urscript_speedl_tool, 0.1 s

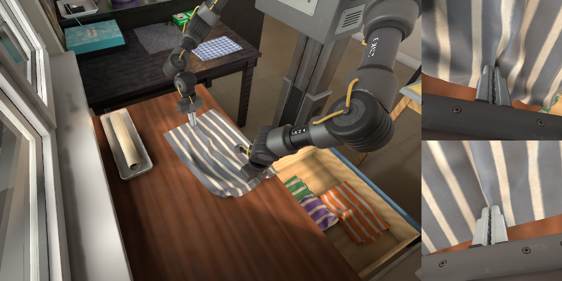R -91 790 793, 10 98 -18, -86 -1 -50, 2. L 144 791 481, -8 99 11, 81 0 59, 2. Camera 1606, -1 76 65, 100 1 0

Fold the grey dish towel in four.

speedl(in_tool([0.002, -0.001, -0.010, -0.06, 0.01, -0.01]), a=5) # right
rq_move(251) # right
speedl(in_tool([0.002, 0.000, -0.016, 0.04, -0.02, 0.01]), a=5) # left
rq_move(255) # left
